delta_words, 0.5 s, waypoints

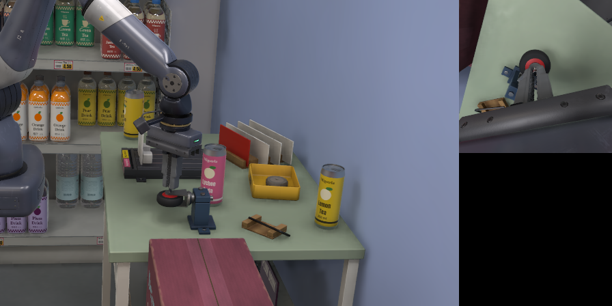R -74 613 1498, -1 100 0, -83 -1 55, 8. Base. Camera 712, 3 34 94, 100 -8 0

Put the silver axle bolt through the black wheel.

R down 6 near 1 tipright 1 close 8 B500500500
